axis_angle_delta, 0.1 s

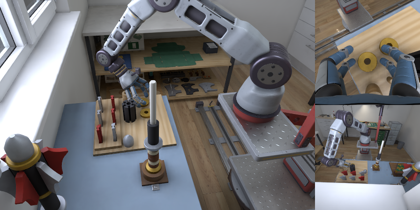R 712 -216 47, -58 34 -74, 51 86 0, 65, tips 18 -41 147, 18 40 147, -18 40 147, -18 -40 147. Base. Camera 790 617 686, -13 -77 -63, -99 16 1

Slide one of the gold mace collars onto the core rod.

position: 0.0 0.0 -0.7; rotation: -0.52 -0.49 -0.70 0.2; gripper: 5.7; thumb: 0.0 0.3 0.0; index: 0.0 -0.5 0.0; middle: 0.0 -0.5 0.0; ring: 0.0 0.5 0.0
base: 0.0 0.0 0.0
